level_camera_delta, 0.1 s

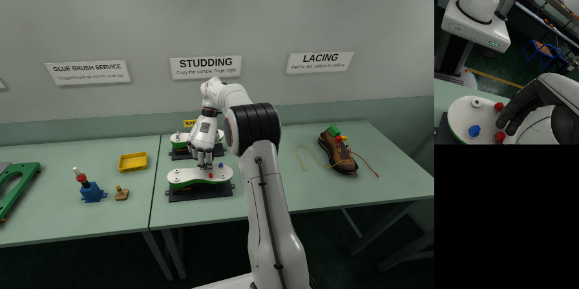R -32 617 581, 0 100 0, -30 0 -95, 23, tips 22 44 177, 34 88 178, 9 88 178, -14 57 93, -31 56 83. Base. Camera 761, 0 67 75, 100 0 0

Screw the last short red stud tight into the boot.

R501498500500476500499t500500500i500500500m500500500r500500500l500500502 B500500500
